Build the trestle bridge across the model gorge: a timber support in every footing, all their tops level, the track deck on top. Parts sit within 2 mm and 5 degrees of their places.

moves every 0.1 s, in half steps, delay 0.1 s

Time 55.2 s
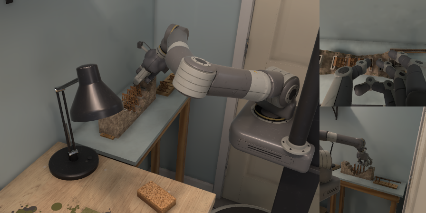C531 R484670588446581525541499591011t500484676i530551678m500519678r470475619e529608473

R530464535
R549480556500502498500e489464553
R562494571500502496500e483466565
R566504575e482468577
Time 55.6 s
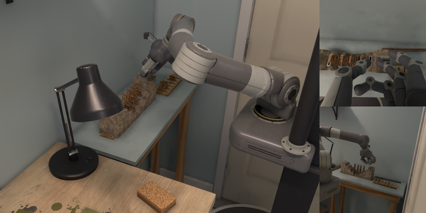C531 R494665599448582526542498591012t500484676i530551678m500519678r470475619e528600483

R566512573500500496500
R564520571502502496500
R551538559
R538558542500502498500
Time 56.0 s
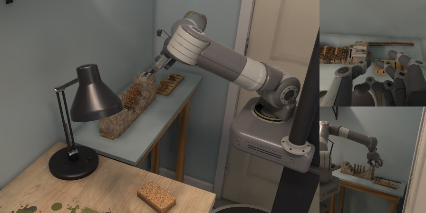C531 R507670614450583526542497590012t500484676i530551678m500519678r470475619e524595501

R525568527e478528541
R515566513e477536525
R506554504
R502540502
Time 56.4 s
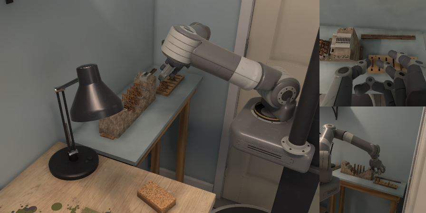C531 R511684618451583526543497590012t500484676i530551678m500519678r470475619e520601508

R500528500
R500518500
R500510500
R500506500
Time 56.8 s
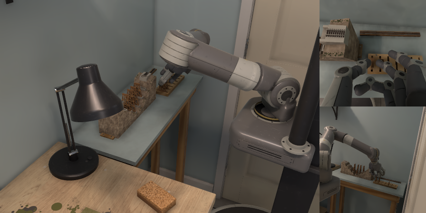C531 R511688618451583526543497590012t500484676i530551678m500519678r470475619e519603509

hold
hold
hold
hold
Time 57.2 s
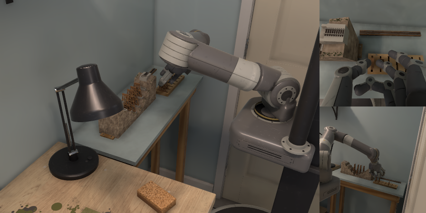C531 R511689618451583526543497590012t500484676i530551678m500519678r470475619e519604509

hold
hold
hold
hold
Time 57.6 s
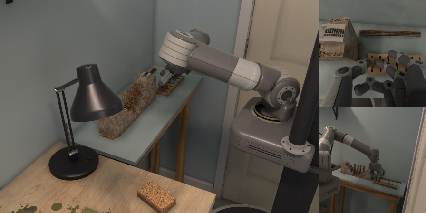C531 R511689618451583526543497590012t500484676i530551678m500519678r470475619e519604509

hold
Rt500501500m500490498
hold
Rm500490498
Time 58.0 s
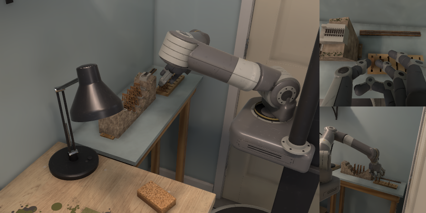C531 R511689618451583526543497590005t500484676i530551678m500512677r470475619e519604509

Rm500493499
Rt500503501m500490497
Rm500489496
Rt500506500m500488495
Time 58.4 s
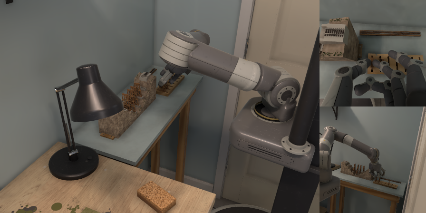C531 R511689618451583526543497590002t500483677i530551678m500508677r470475619e519604509

Rt500508498m500487494
Rt500510496m500488494
Rt500512494
hold
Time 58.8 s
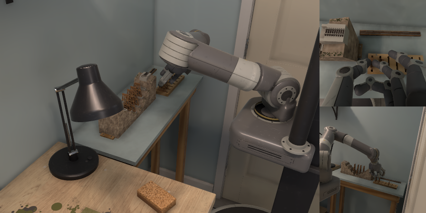C531 R511689618451583526543497590001t500484677i530551678m500508677r470475619e519604509

hold
hold
R502488500
R502474500
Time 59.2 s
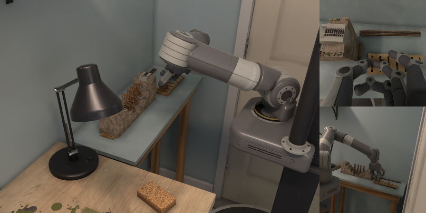C531 R511688618451583526543497590001t500485676i530551678m500509677r470475619e519603509

R500456500
R498440500e515472487
R500422500e519464485
R498408498e525456483
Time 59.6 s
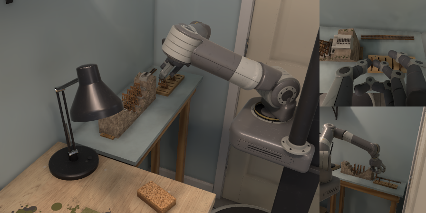C531 R511675618451583526543497590001t500485676i530551678m500509677r470475619e523596506

R493406490e529458474
R487416481e526470465
R474436463e522484451
R465458446500498502500e515502437
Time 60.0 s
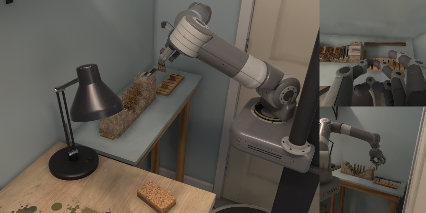C531 R508657614451583526543497590001t500485676i530551678m500509677r470475619e528590498

R454480430502498504500
R448496421500500504500
R444500415500500504500
R446500417500498506500
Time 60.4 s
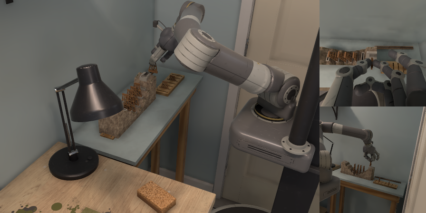C531 R497654597449581527543497590001t500485676i530551678m500509677r470475619e531597479

R446502417500498506500
R446500417e524554423
R446500415500500504500e526558429
R446502415e531552434
